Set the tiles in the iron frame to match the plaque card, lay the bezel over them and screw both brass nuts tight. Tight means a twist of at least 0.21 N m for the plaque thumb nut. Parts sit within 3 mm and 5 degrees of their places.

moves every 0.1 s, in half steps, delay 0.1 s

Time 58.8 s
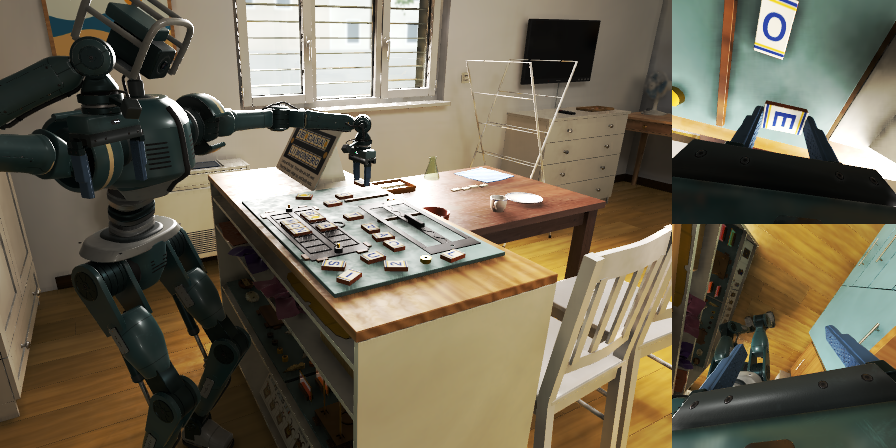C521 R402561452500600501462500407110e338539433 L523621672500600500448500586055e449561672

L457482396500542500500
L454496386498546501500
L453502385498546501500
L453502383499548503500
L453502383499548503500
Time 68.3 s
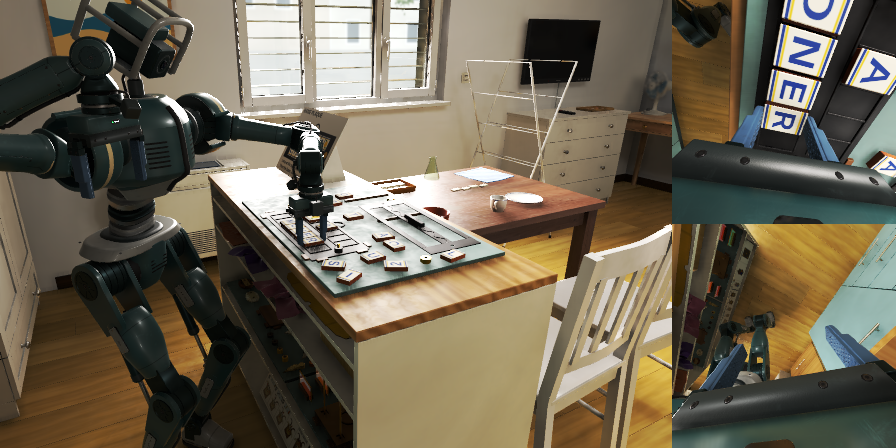C521 R402561452500600501462500407110e338539433 L485627546500600498588501547055e475570621

L500502500501500502511
hold
hold
L500496500
L501476502
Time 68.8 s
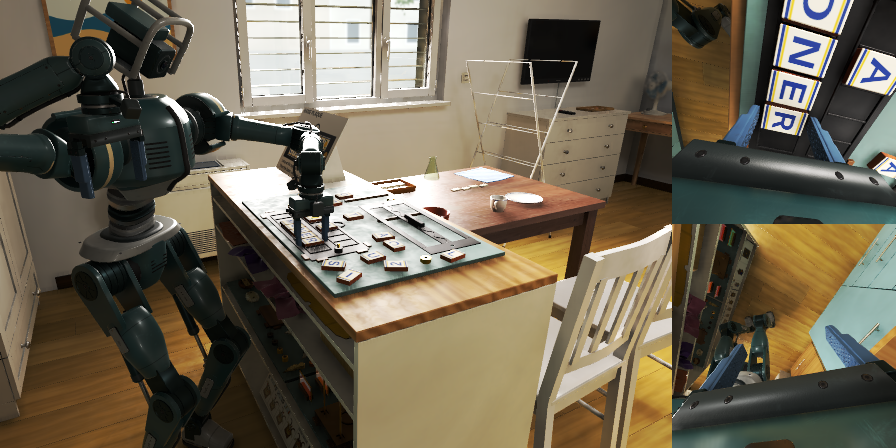C521 R402561452500600501462500407110e338539433 L485627546499600499588502547066e475570620

L504454512
L512450546500500500505
L519460582
L524478611
L528492623500500500497
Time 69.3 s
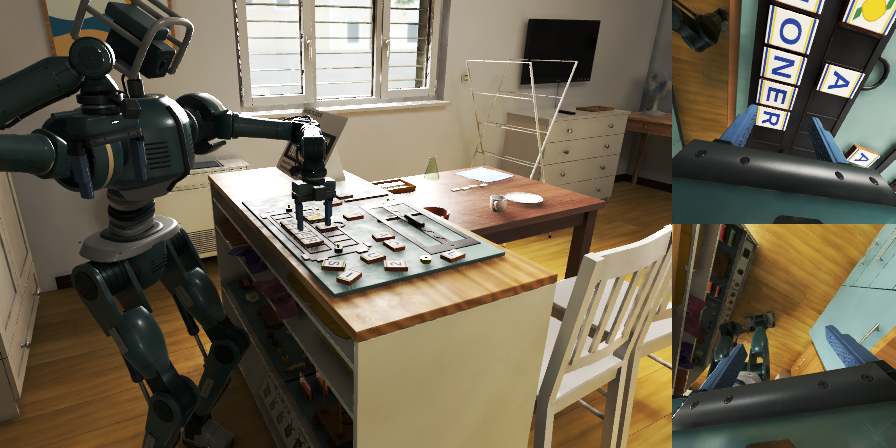C521 R402561452500600501462501407110e338539433 L487618555499600499588502547071e474566629

L530500628
L530502626e451484603
L530502626
L530500628
L530500628
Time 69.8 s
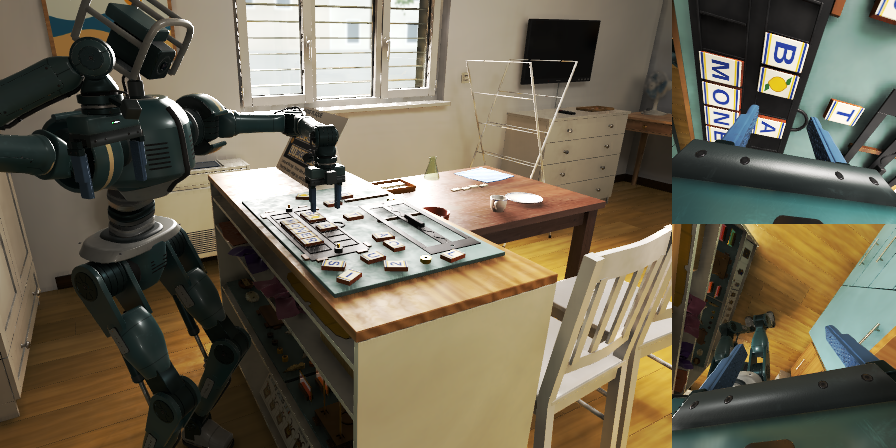C521 R402561452500600501462501407110e338539433 L495617593500600498588501547068e459562662

L530500626502498499500
L532500627
L532502627
L530502628
L530500626
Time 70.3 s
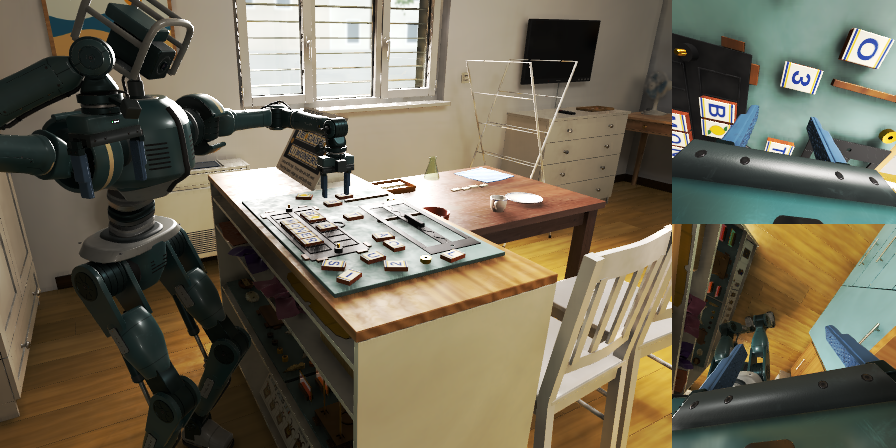C521 R402561452500600501462500407110e338539433 L502617627500600499588501547068e443560676

L530500617
L527504603502500499500
L517516570
L509528536
L503522514
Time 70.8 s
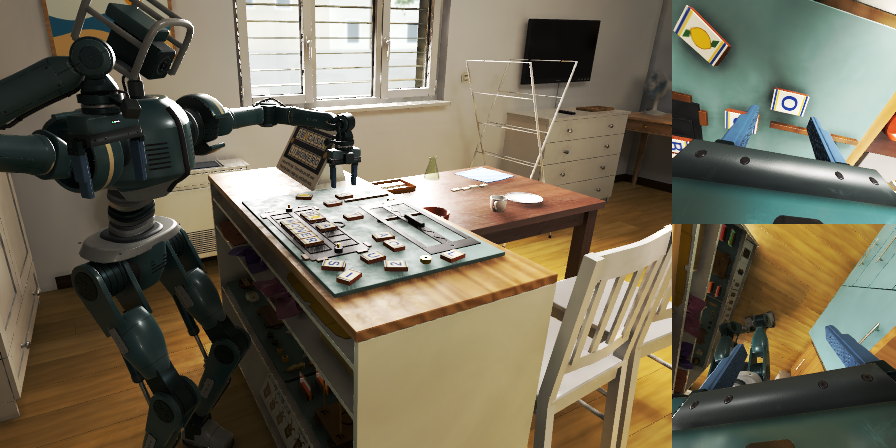C521 R402561452500600501462500407110e338539433 L507619653500600499588500547068e438559680

hold
hold
hold
L501512497
L499522498
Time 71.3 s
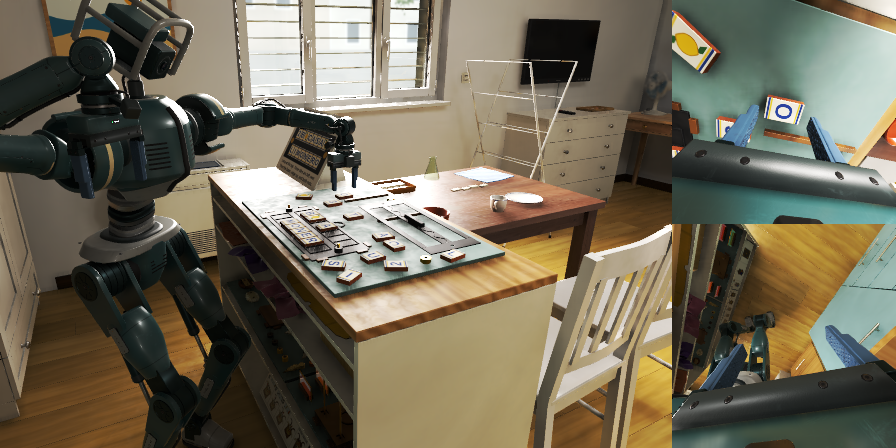C521 R402561452500600501462500407110e338539433 L507621654500600500588500547068e438559680

L499528498
L500524500
L500518500
L500512500500498500482
L500506500
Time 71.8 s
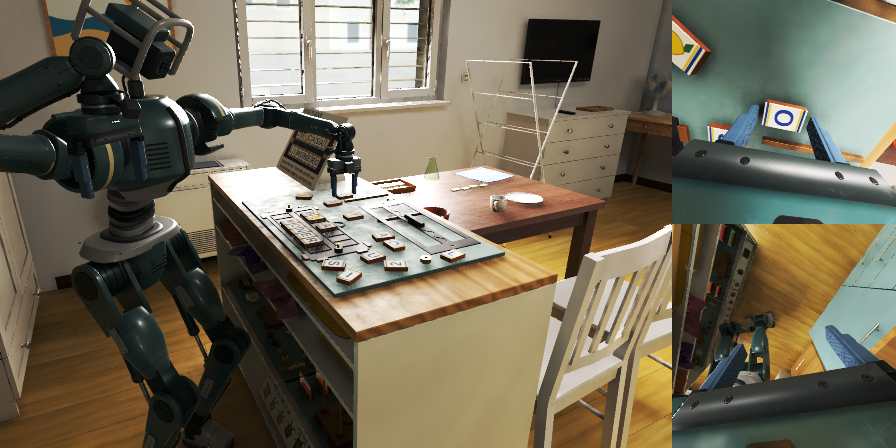C521 R402561452500600501462500407110e338539433 L507627654500600500588500547068e438560679

hold
hold
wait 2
L500496500500500500493
L499476498
L499456489500502500504
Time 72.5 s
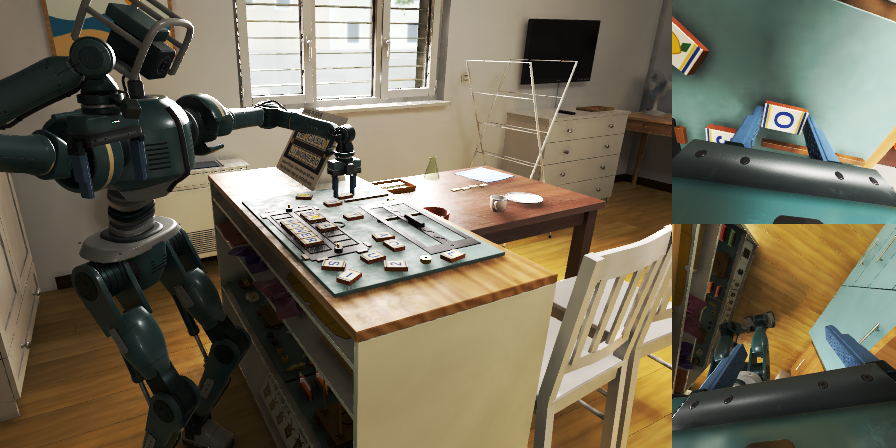C521 R402561452500600501462500407110e338539433 L507627654500600500588500548055e438560679

L493450459
L487456424
L481474395e531500482
L478490381e542500472
L476498376
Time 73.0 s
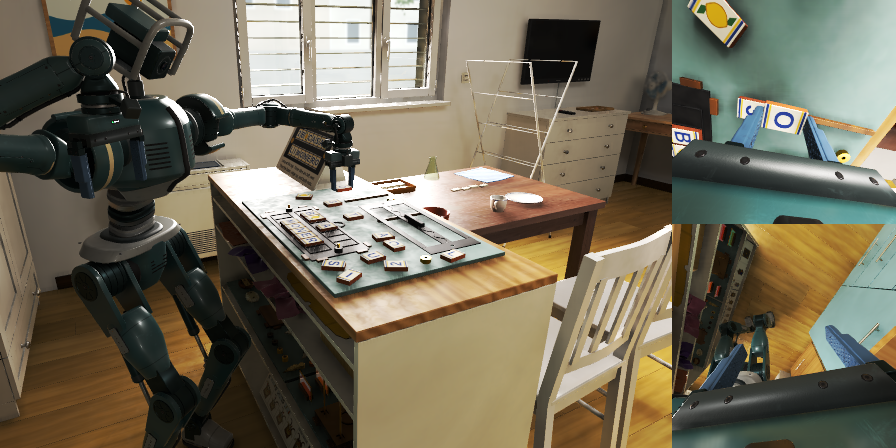C521 R402561452500600500462500407110e338539433 L505617636500600500588500547055e444559676

L476500376
L477500377
L478500375
L478500375
L478500375501502502500e563506419
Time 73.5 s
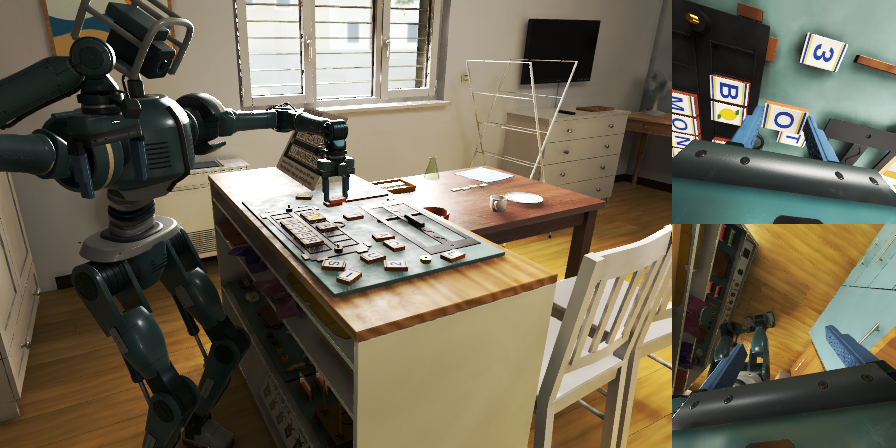C521 R402561452500600501462500407110e338539433 L500617606500600500588500548055e455562666

L478498377
L478498377
L477498377
L478498377
L478498375
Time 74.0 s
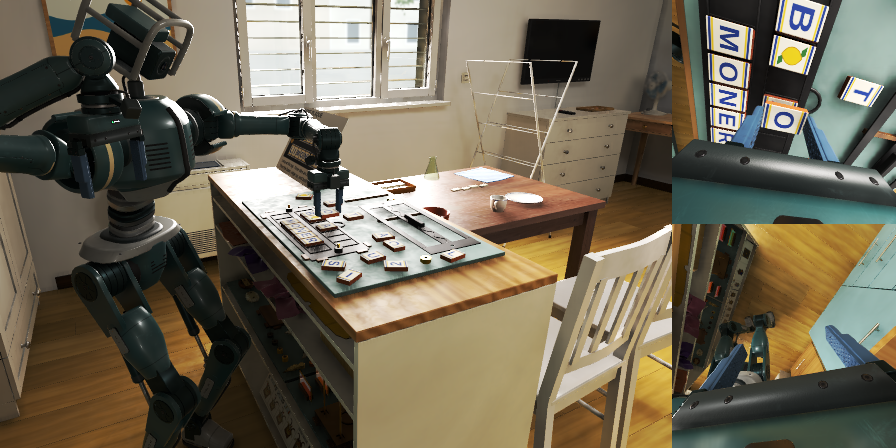C521 R402561452500600501462500407110e338539433 L495617572499600500588501547055e471564642

L478500377
L480504389
L483510403497502499500
L488522437
L495530471
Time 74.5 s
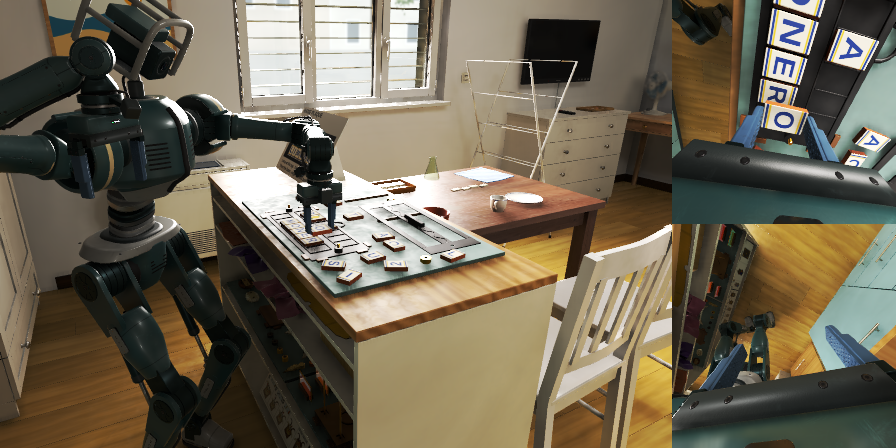C521 R402561452500600500462500407110e338539433 L490618541499600500589501547055e477566614

L500522491
hold
hold
hold
L498506501
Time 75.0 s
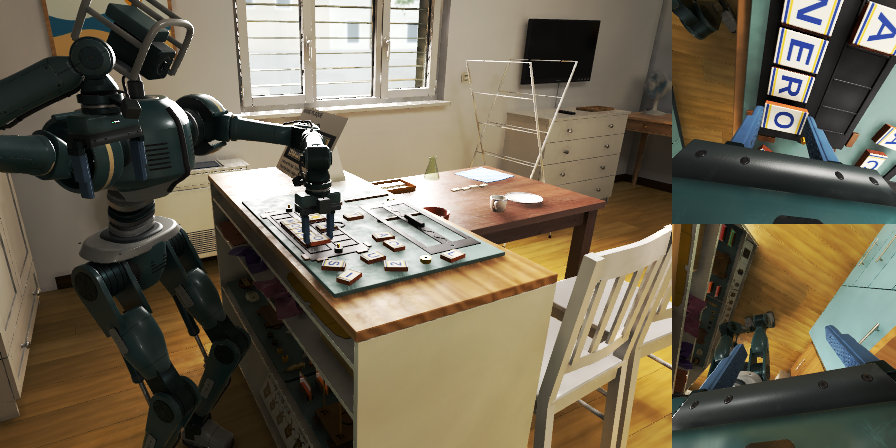C521 R402561452500600501462500407110e338539433 L489622537499600499589501546055e476568611

L498512501500498500500
L500518500
L500518500
L500516500
L500512500
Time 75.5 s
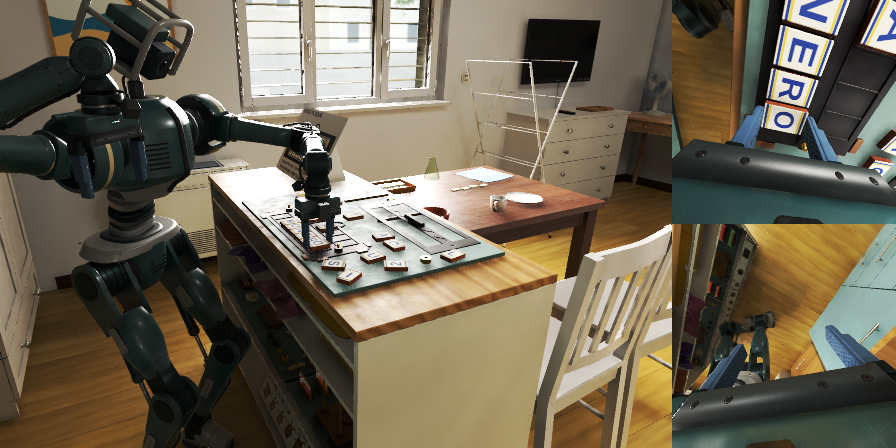C521 R402561452500600501462500407110e338539433 L489626537499600499588501547055e476569611

L500508500
hold
hold
L499502498500500500514
L499502498500500500511
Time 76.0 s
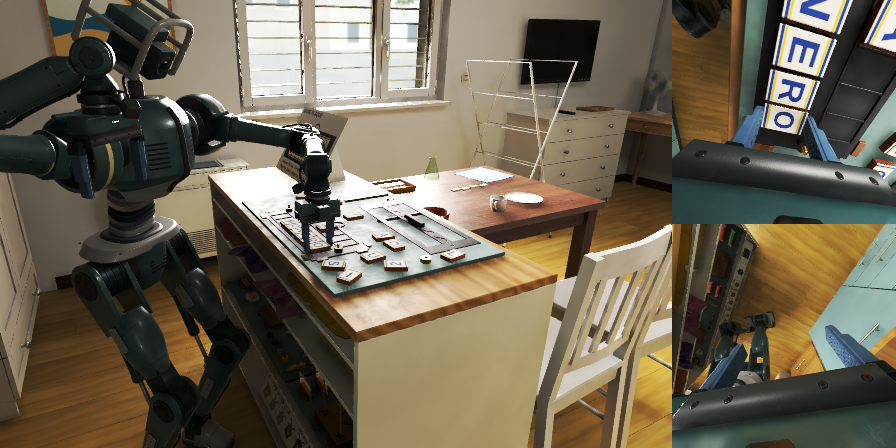C521 R402561452500600501462500407110e338539433 L489627537499600499588501547056e476570611

hold
hold
L501488502
L501466502
L500442504500490500500
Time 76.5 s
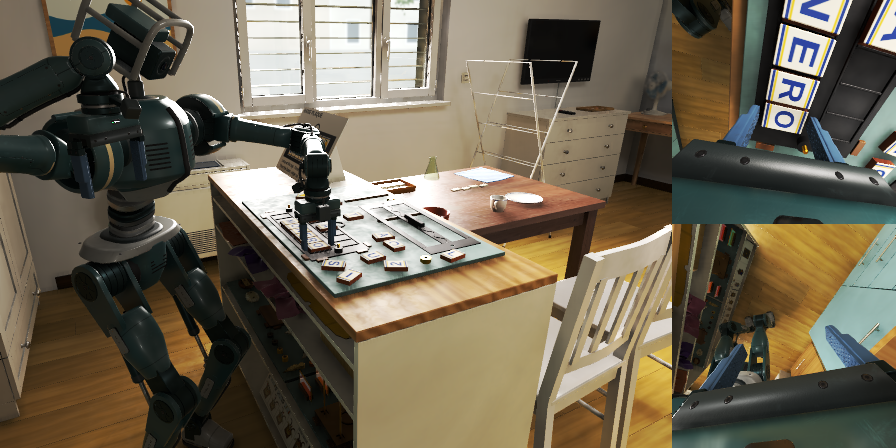C521 R402561452500600501462500407110e338539433 L489624537499600499588501547066e476569611

L502424513500476500505
L506428521500456500500
L508450530500434500500
L508478534500422500497
L509494536500418500500e499490534
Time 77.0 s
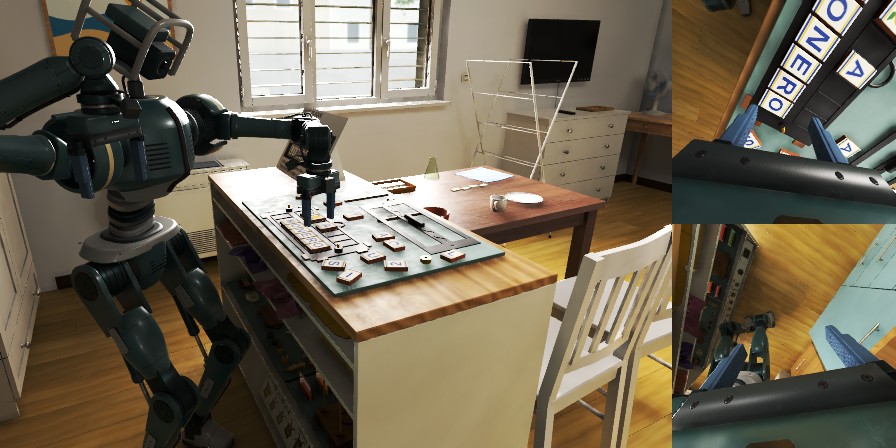C521 R402561452500600501462500407110e338539433 L490610542500600499564501577071e477563615

L510500538500414500500e498494532
L511500539500414500500
L511500539501416502500
L510500538501416502500
L510500538500414500500
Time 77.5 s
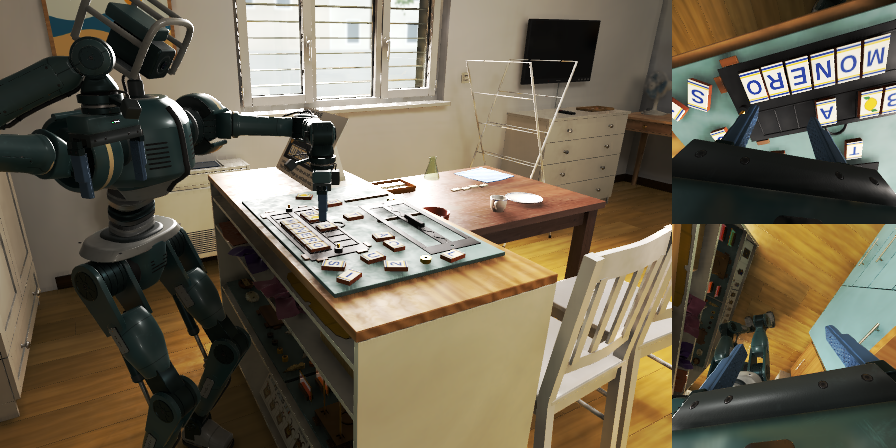C521 R402561452500600501462500407110e338539433 L493610553500600499492501600068e476562624

L508500538500414500500
L508500538500416500500
L510502538501416502500
L509502536501420502500
L507500532501426502500
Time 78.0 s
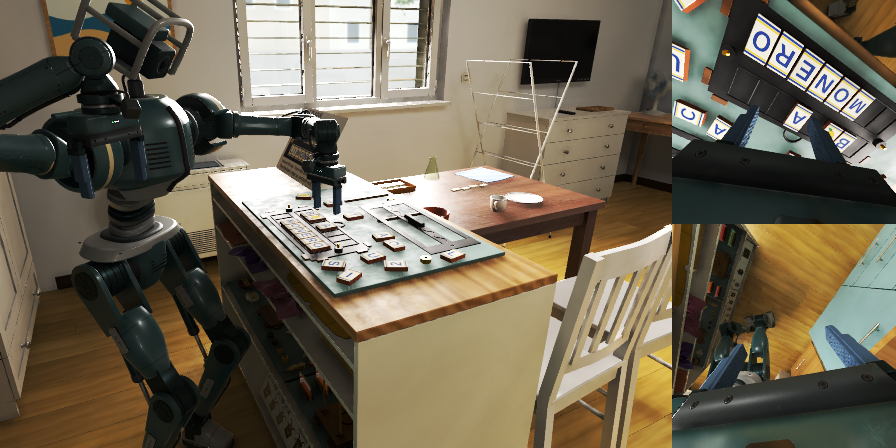C521 R402561452500600501462500407110e338539433 L495610563500600499424501565068e474563633

L506498526500440500500
L505500520500456500500
L504500512500474500500
hold
hold
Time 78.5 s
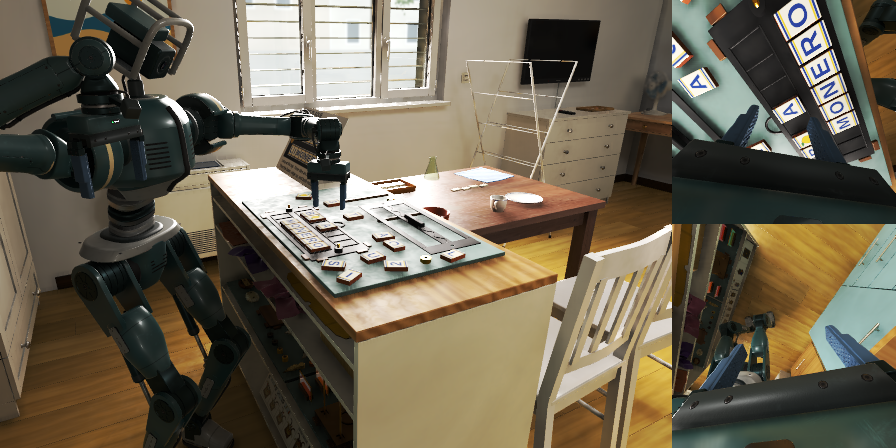C521 R402561452500600501462500407110e338539433 L496610568500600499404500528068e472564638

hold
B501499501
B503496502
B506492504
B509489506
B513485508
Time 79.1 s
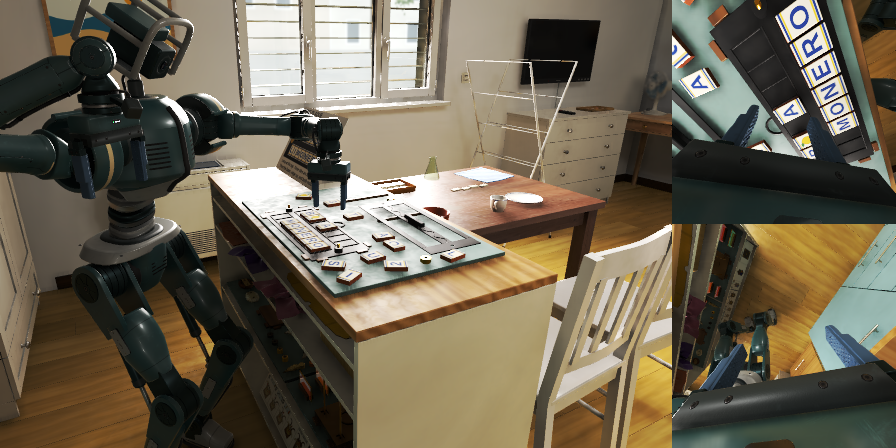C521 R404561450500600500463500407110e340539429 L497610567500600499404500527068e472564636

B516481510
B519478512
B522475514
B525472515
B527469516
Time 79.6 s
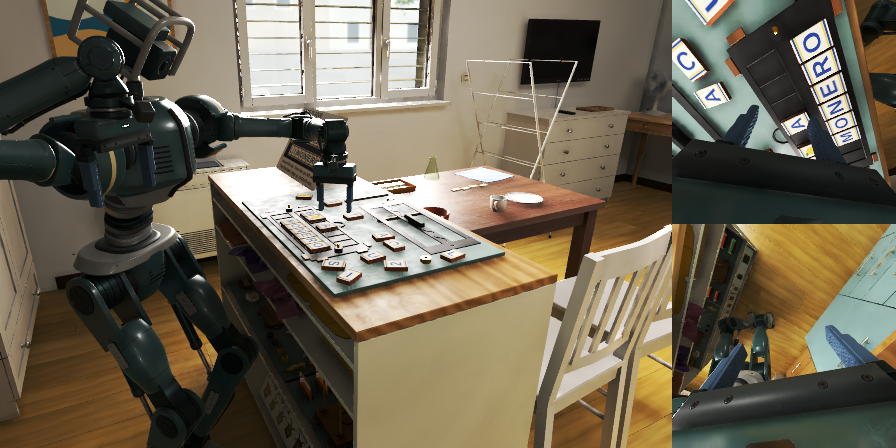C521 R412561439500600500467500406110e349539417 L501610559500600499403501524068e474564628

B529467518
B530466519
B531464520
B532463520
B534461521
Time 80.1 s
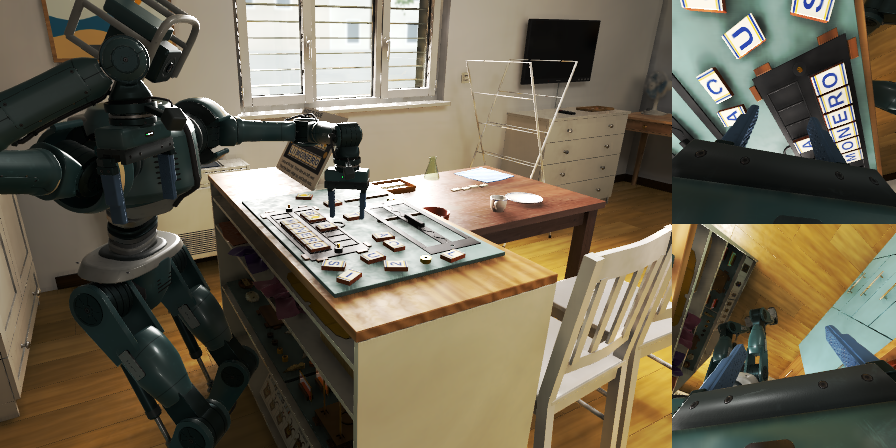C521 R429561421500600500473500404110e367539394 L509610546500600499401500517068e477564613

B534461521
B534461521
B534462521
B533463520
B531464519
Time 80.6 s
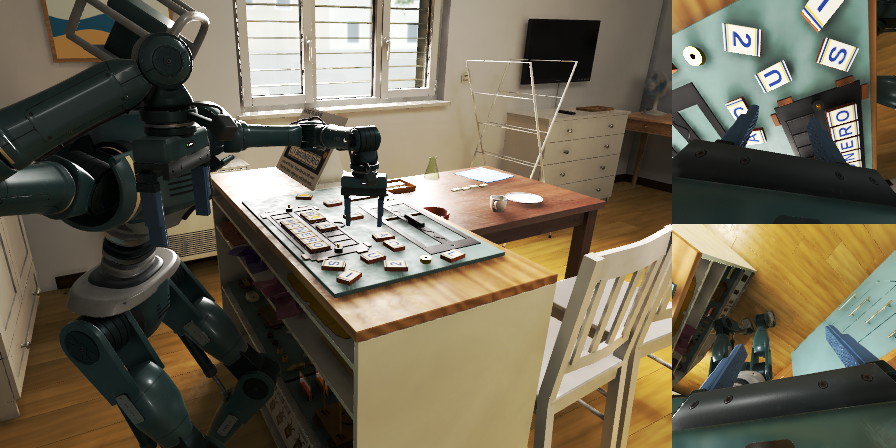C521 R450561400500600500481500402110e390539369 L520610532500600499400500509068e483564596

B530465519
B529467518
B527470516
B524472515
B522475514
